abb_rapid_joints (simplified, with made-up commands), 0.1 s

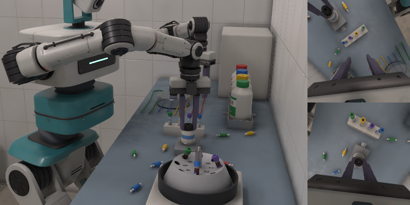R joints 111 -12 -111 70 -61 75 131, 427 120 92, 0 0 -100, 83 56 0, 30. L joints 89 75 -73 122 -81 104 129, 360 333 143, 0 0 -100, -99 15 0, 62. Torso joints 298. Base. Camera 960 -1063 589, -47 83 -31, 87 49 1
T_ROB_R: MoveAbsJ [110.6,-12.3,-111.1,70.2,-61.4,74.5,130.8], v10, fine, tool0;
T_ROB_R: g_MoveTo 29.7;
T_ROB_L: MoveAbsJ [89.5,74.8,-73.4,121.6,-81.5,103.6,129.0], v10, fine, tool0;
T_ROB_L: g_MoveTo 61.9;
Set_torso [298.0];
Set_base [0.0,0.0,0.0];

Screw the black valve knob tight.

T_ROB_R: MoveAbsJ [110.7,-12.1,-111.2,70.3,-61.3,74.4,132.0], v20, fine, tool0;
T_ROB_R: g_MoveTo 69.7;
T_ROB_L: MoveAbsJ [89.5,74.8,-73.4,121.6,-81.5,103.6,129.1], v10, fine, tool0;
Set_base [-0.1,-0.1,0.0];
